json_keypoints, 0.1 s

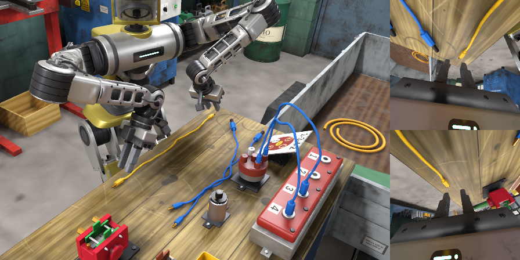R 327 -228 70, 16 -53 -83, 99 7 15, 26. L 220 208 69, -11 53 -84, -92 -37 -11, 26. Base. Camera 1054 -646 767, -61 56 -56, 64 76 7
{"right": {"points": [307.1, -164.3, 170.3, 303.8, -229.1, 66.7, 349.3, -225.9, 73.6]}, "left": {"points": [233.3, 144.6, 170.3, 198.4, 199.4, 66.8, 241.1, 216.7, 72.0]}, "base": [0.0, 0.0, 0.000]}

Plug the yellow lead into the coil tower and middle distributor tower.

{"right": {"points": [294.1, -163.6, 154.6, 290.3, -241.0, 60.1, 335.6, -232.9, 62.8]}, "left": {"points": [220.3, 145.1, 155.1, 179.5, 211.1, 60.6, 223.7, 225.1, 62.7]}}
